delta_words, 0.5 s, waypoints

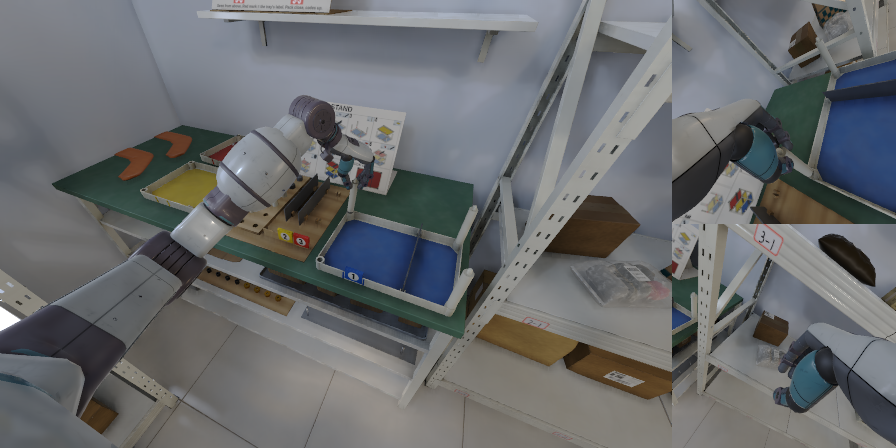R 649 226 141, 0 100 2, 39 -1 92, 28, tips 21 34 153, 30 82 155, 6 82 155. L 53 432 664, -4 98 19, -93 3 -36, 10, tips 23 -44 152, 35 -75 154, 9 -74 154. Base. Head 23 42. Camera 593, 0 67 74, 100 0 0

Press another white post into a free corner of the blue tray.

R right 0 open 1t500500500i500500500m500499499 L left 4 down 4 away 10 tipnear 5 tipright 2 close 10t500470487i496516493m499516493 B500500500 E501500
